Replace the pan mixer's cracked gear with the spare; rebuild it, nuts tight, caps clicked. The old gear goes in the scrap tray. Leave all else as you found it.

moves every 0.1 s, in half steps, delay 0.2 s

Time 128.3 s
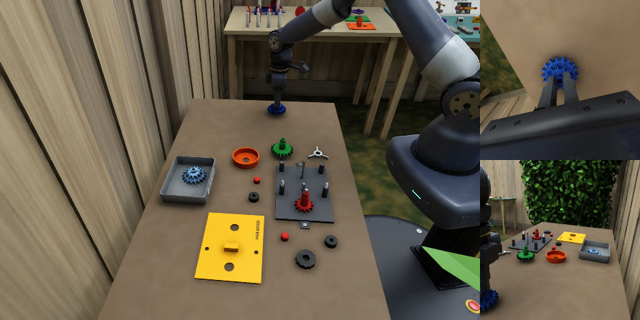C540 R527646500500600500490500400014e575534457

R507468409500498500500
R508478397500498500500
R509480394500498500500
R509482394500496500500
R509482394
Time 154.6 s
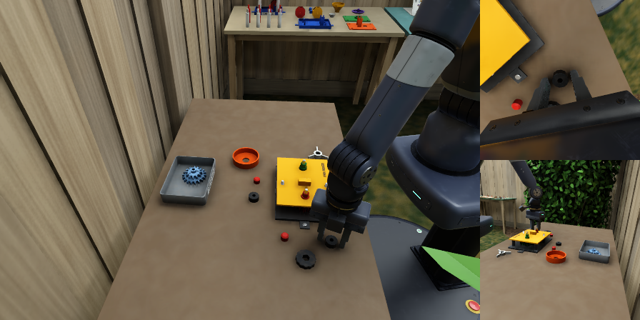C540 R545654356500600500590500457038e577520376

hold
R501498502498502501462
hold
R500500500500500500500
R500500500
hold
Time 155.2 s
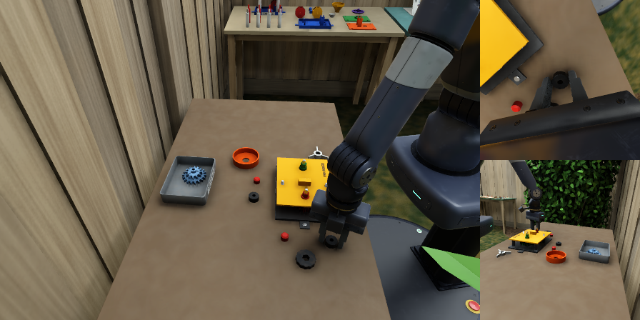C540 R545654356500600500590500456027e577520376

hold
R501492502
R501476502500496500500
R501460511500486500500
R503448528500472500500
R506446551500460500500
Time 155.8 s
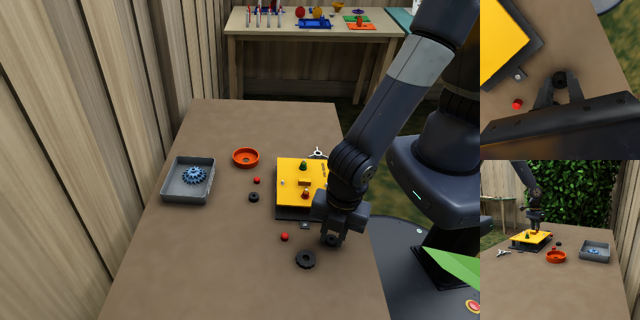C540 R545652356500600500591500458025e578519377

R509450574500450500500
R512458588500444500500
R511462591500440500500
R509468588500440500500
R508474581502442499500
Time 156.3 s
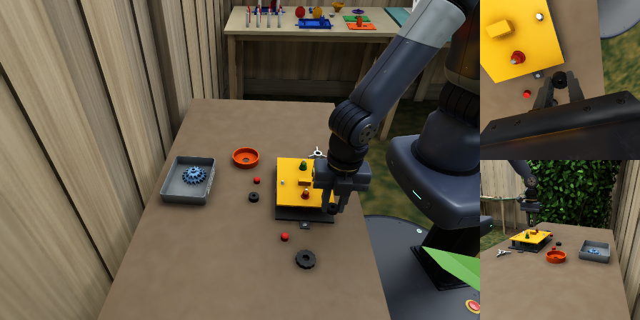C540 R547638373500600499600500501025e590508393

R507490566503448501500
R507514548501454502500
R503528528500466500500
R502530512
R500520504500494500500
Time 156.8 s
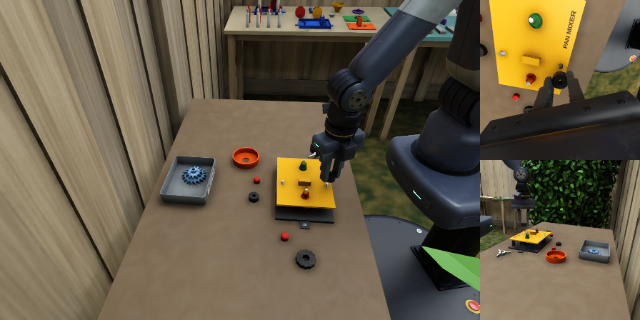C540 R549636391500600499588500547025e591506400

R501508502
hold
hold
hold
hold
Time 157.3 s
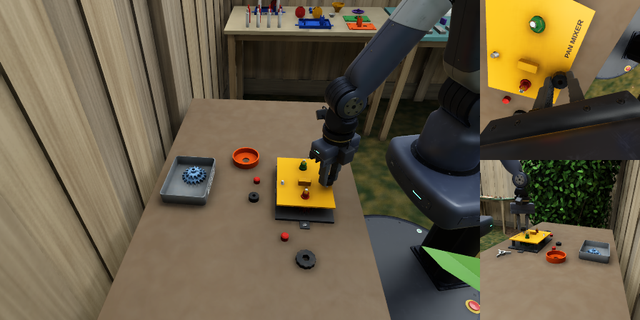C540 R549640392500600500586500552025e588507400

R500500500
R499500498
hold
R500500500
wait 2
R501504502
R501508502
R501510502
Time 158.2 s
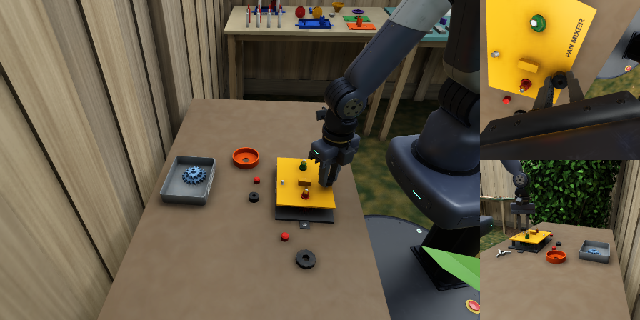C540 R549640391500600499586500552025e588508399

R501510502
hold
hold
R502504499500546500500
R502504499500590500500
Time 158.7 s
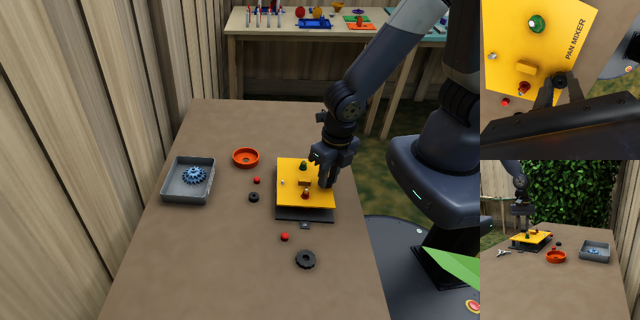C540 R549642391500600500586500552025e586508399

R502504499500606500500
R502504499500606500500
R500504500500608500500
R500504500500608500500
R500504500500608500500
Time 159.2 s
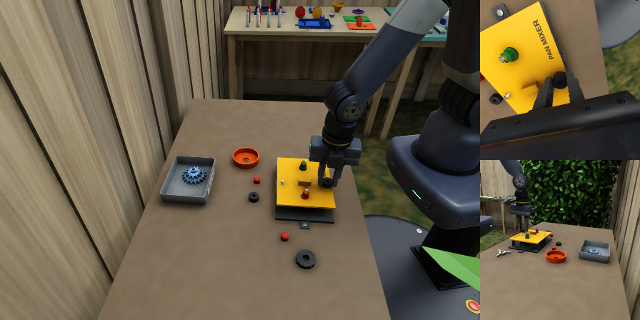C540 R549642392500600500593500464025e586508399

R500504500500608500500
R500504500500610500500
R500504500500610500500
R500504500500608500500
R500504500500608500500
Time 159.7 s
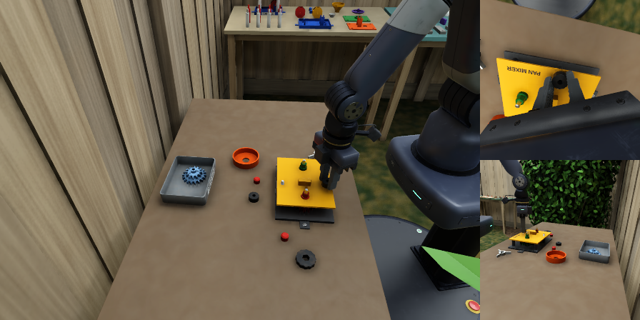C540 R549642391500600500529500404025e586508399

R500504500500608500500
R500504500500608500500
R500504500500608500500
R500504500500608500500
R500504500500610500500
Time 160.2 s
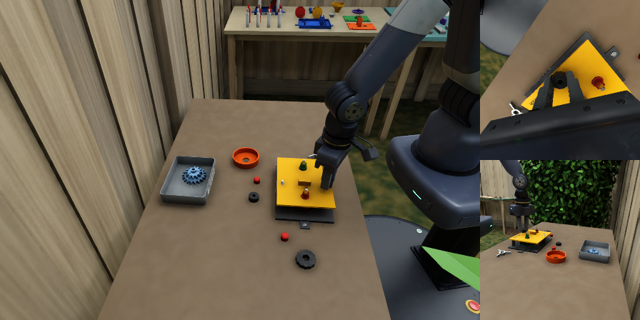C540 R549642391500600500436500424025e586508399

R501504502500608500500
R501504502500608500500
R501504502500608500500
R501504502500608500500
R501504502500608500500
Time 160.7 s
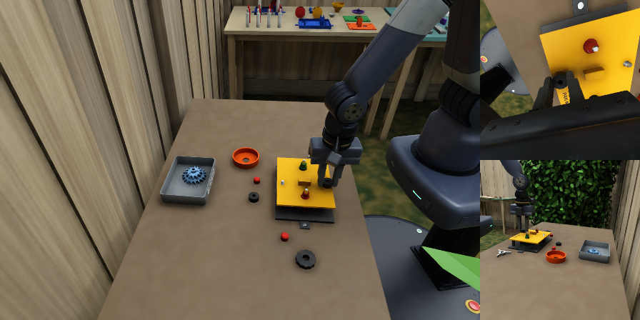C540 R549642391500600500401500513025e586509399

R501504502500608500500
R501504502500600500500
R503504501500566500500
hold
hold
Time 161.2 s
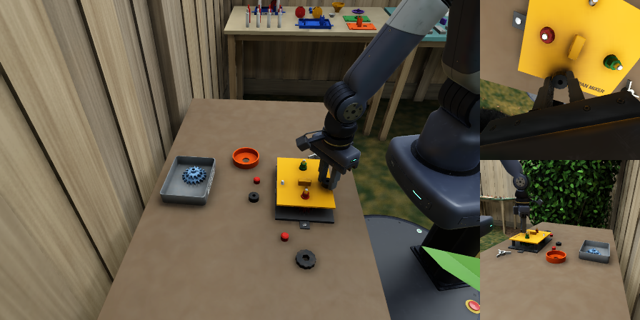C540 R549642391500600500452500588025e586509399

hold
R503504501500500500510
R503504501500500500509
hold
R500498500
R500498500500478500500
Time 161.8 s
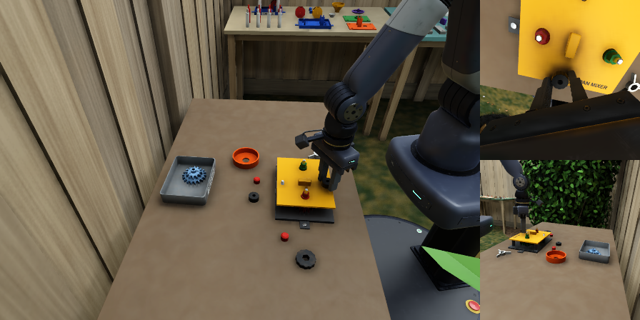C540 R549643391500600500456500590034e586509399

R500498500500436500500
R501500502500406500500
R501498502500396500500
R500498500499394498500
R500500500499396498500
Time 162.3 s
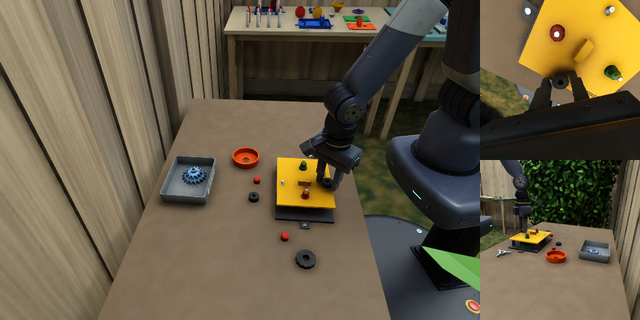C540 R549643391500600501424500565034e586509399

R501500502498394501500
R501500502498396501500
R501498502500396500500
R500500500500394500500
R500500500500394500500
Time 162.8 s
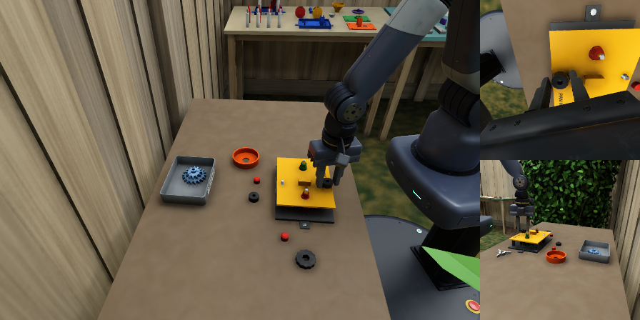C540 R549643391500600500404500473034e586509399

R501500502500394500500
R501498502500394500500
R502498499500394500500
R500500500500394500500
R501500502500394500500
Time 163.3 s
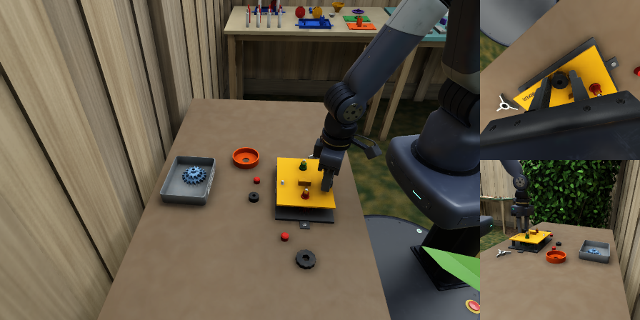C540 R549643391500600500469500405034e586509399

R501498502500394500500
R500498500500396500500
R500500500500396500500
R501500502500396500500
R503500501500394500500
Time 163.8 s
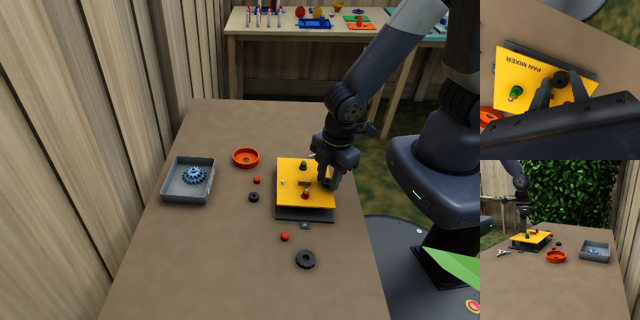C540 R549642391500600500569500428034e586509399

R501498502500396500500
R500498500500394500500
R500500500500394500500
R501500502500396500500
R501498502500396500500
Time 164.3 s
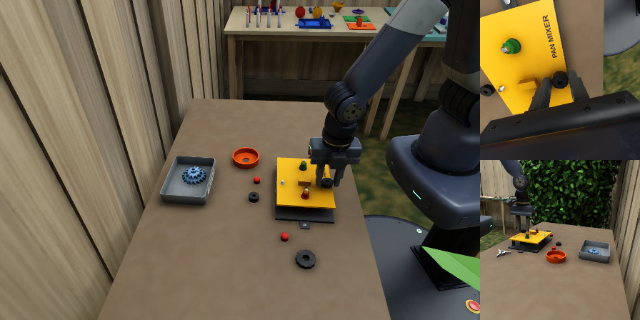C540 R549642391500600500600500509034e586509399

R501498502500396500500
R500500500500394500500
R500500500500418500500
R502500499500460500500
R503498501500490500500
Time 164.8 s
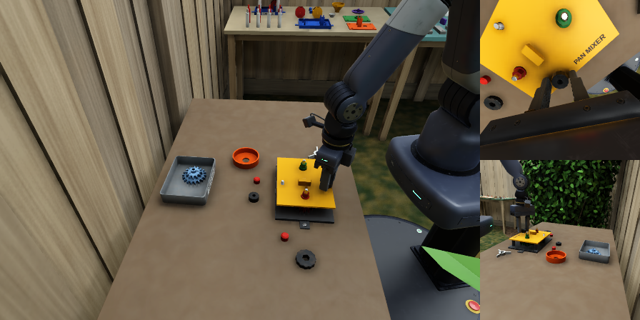C540 R549642391500600500542500591034e586509399

hold
hold
hold
R500500500500500500466
hold
hold
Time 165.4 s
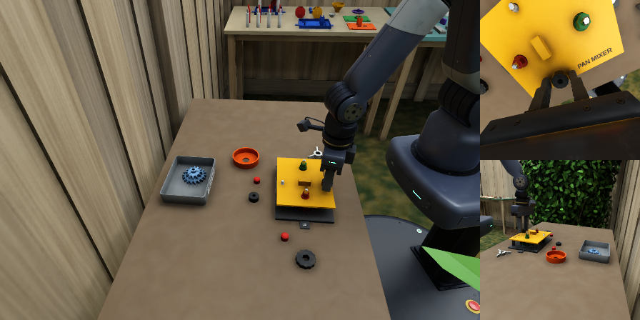C540 R549642391500600500532500595034e586509399

R500500500
R500500500498508501500
R500500500500544500500
R500500500500582500500
R500500500500602500500
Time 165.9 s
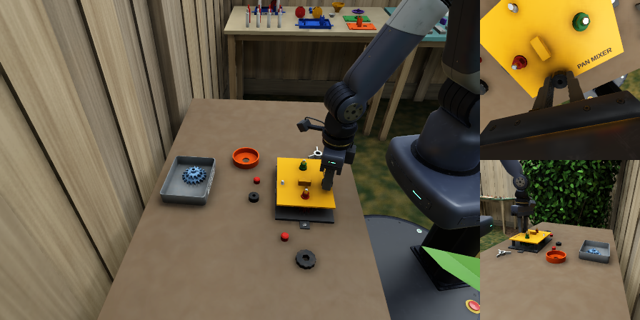C540 R549642391500600500538500592025e586509399

R500500500500606500500
R500500500500606500500
R500500500500606500500
R500500500500606500500
R500500500500604500500
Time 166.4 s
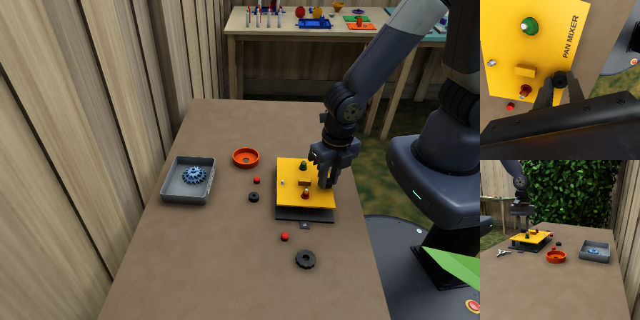C540 R549642391500600500594500533025e586509399

R500500500500604500500
R500500500500604500500
R501500502500604500500
R501500502500604500500
R500500500502606499500
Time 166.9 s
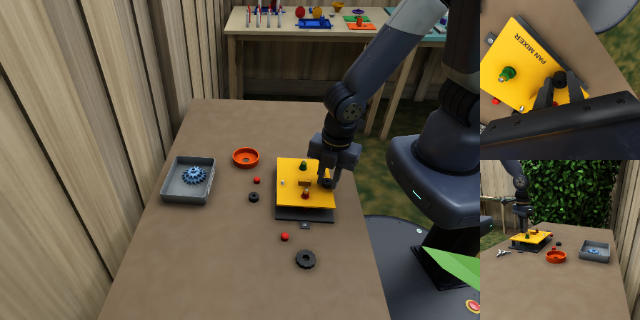C540 R549642391500600500580500440025e586509399

R502500499502604499500
R502500499500604500500
R502500499500606500500
R502500499500606500500
R502500499500606500500
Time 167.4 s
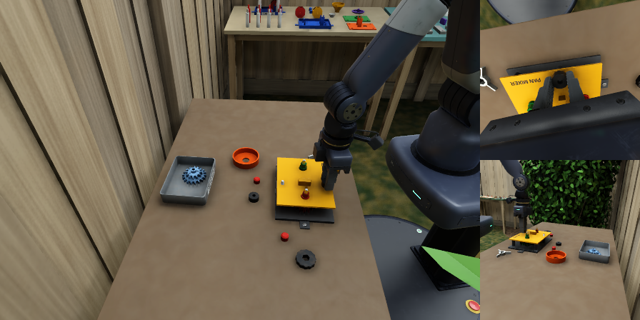C540 R549642391500600500485500401025e586509399

R502500499500604500500
R502500499500606500500
R502500499500604500500
R502500499500606500500
R502500499500606500500
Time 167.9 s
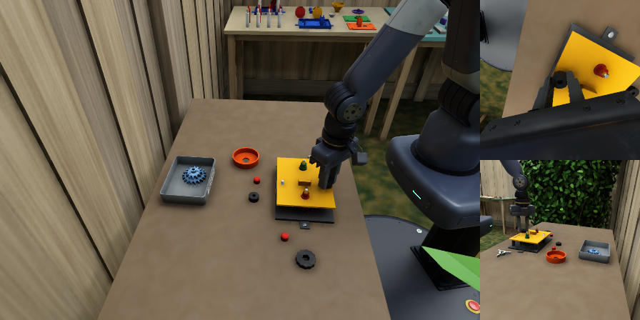C540 R549643391500600500409500458025e586509399

R502500499500606500500
R500500500500604500500
R500500500500606500500
R500500500500606500500
R500500500500598500500
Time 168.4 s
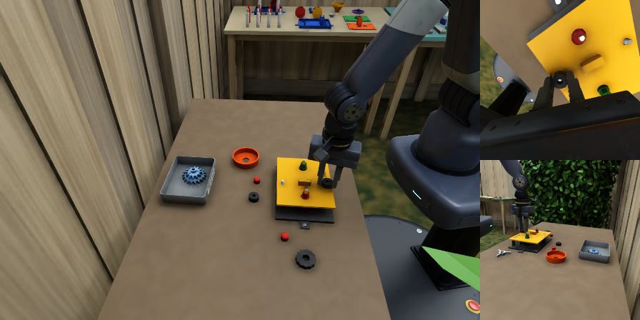C540 R549643391500600500415500552025e586509399

R500500500500562500500
R500500500500522500500
hold
hold
R500500500499500498510
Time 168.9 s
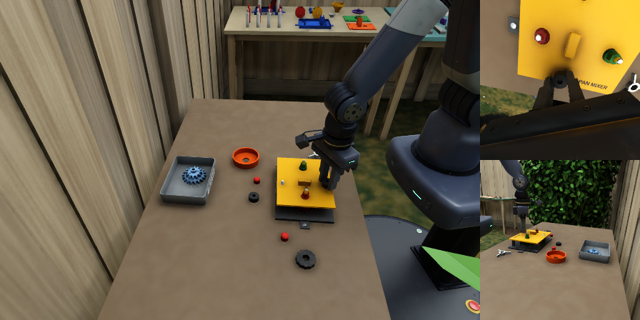C540 R549643391500600500456500590025e586509399

R500500500500500500509
hold
hold
R501500502500492500500
R501500502499456498500
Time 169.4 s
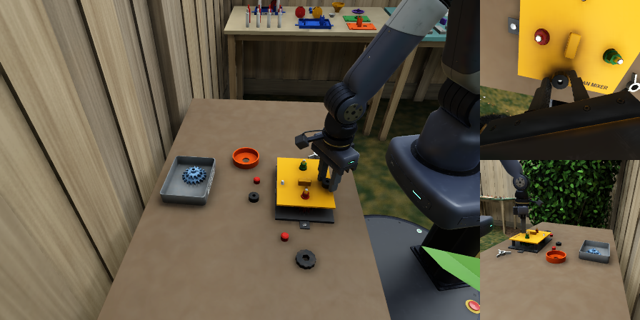C540 R549643391500600500456500590034e586509399

R500498500499418498500
R500498500500400500500
R503500501500396500500
R503500501500394500500
R501500502500394500500
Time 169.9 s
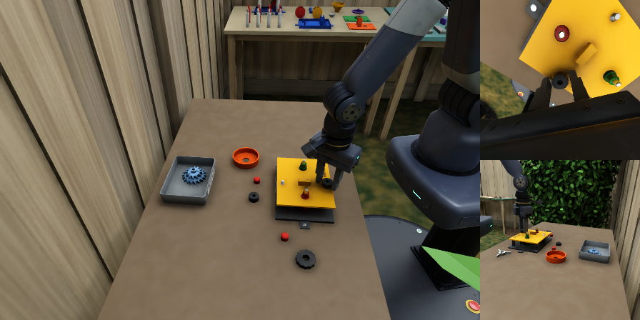C540 R549643391500600500413500549034e586509399

R500498500498394501500
R500498500500396500500
R501500502500396500500
R501500502500394500500
R501500502499394498500
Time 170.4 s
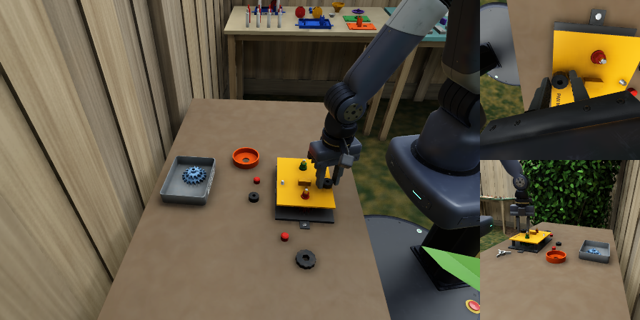C540 R549643391500600500407500464034e586509399

R500498500500396500500
R500500500500396500500
R503500501500394500500
R501500502500394500500
R500498500500396500500
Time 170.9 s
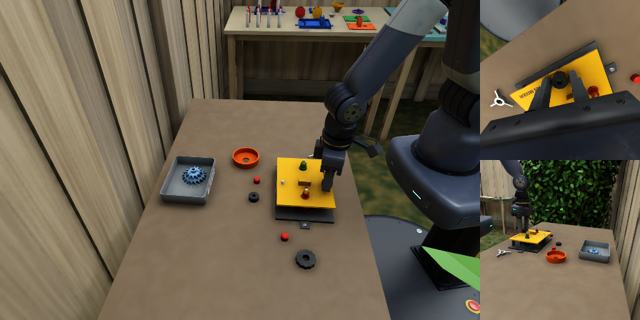C540 R549643391500600500488500401034e586509399

R500498500500394500500
R500498500500394500500
R501500502499396498500
R501500502500396500500
R501500502500396500500
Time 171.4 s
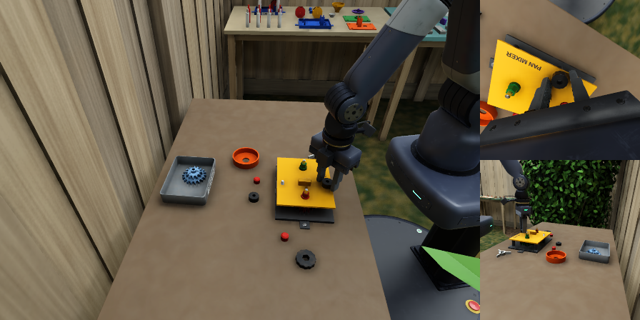C540 R549643391500600500577500436034e586509399

R500498500500396500500
R500498500500396500500
R501500502500394500500
R503500501500394500500
R501500502500394500500
